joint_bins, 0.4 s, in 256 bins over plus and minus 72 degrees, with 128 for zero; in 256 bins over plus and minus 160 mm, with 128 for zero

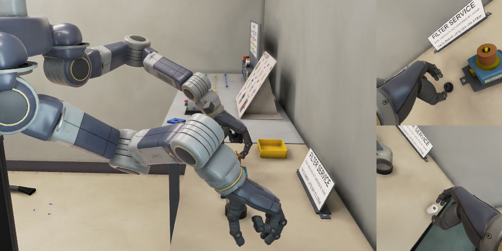R joints -33 60 73 100 -26 -96 -64, 530 -255 78, 0 0 -100, 97 26 0, 37, tips 16 23 123, 23 75 125, 6 75 124, -10 40 65, -21 39 59. L joints 53 93 -106 97 58 -50 60, 558 240 58, 0 0 -100, -100 -2 0, 39, tips 15 -20 124, 24 -74 125, 7 -74 126, -10 -40 66, -22 -39 59. Torso joints 572. Base. Camera 401 -906 491, 2 96 -28, 100 -2 -1

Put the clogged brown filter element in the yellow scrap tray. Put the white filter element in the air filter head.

130 128 128 122 129 133 129 121 127 123 129 128 130 129 128 130 129 128 128 129 128 128 128 125 139 147 132 144 110 124 104 128 128 128 128 128 128 128 128 128 128 128 128 128 128 128 127 128 128 128
